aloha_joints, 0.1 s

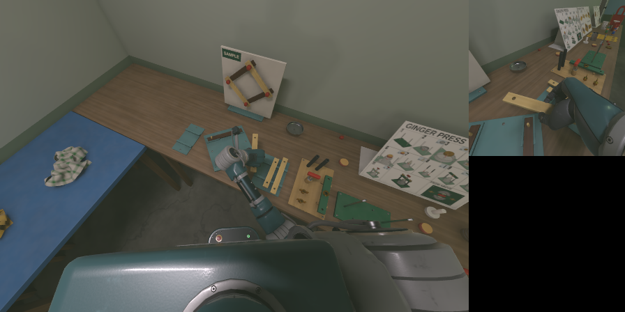R joints 3 1 -31 100 -48 -101 132, 471 -123 121, 56 -11 -82, -17 -98 1, 11, tips 15 28 124, 15 63 125, 7 45 63, -10 42 56, -22 41 51. Torso joints 863. Base. Head -4 62. Camera 114 -6 765, 47 -3 -88, -6 -100 0
[0.058, 0.019, -0.541, 1.741, -0.837, -1.766, 2.309, 0.12, 0.015, 0.028, 0.124, 0.015, 0.063, 0.125, 0.007, 0.045, 0.063, -0.010, 0.042, 0.056, -0.022, 0.041, 0.051, 0.863, 0.000, 0.000, 0.000, -0.062, 1.082]

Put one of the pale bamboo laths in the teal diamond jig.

[0.162, 0.034, -0.551, 1.638, -0.747, -1.631, 2.225, 0.00, 0.016, 0.044, 0.120, 0.018, 0.048, 0.120, 0.006, 0.045, 0.063, -0.010, 0.043, 0.056, -0.021, 0.041, 0.051, 0.864, 0.000, 0.000, 0.000, -0.063, 1.082]
